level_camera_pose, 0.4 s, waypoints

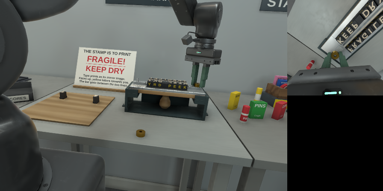R 204 140 618, 0 100 0, -63 0 78, 24. Base. Camera 251, 2 31 95, 100 -6 0
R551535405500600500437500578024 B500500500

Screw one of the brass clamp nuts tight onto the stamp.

R551535405500600500453500588014
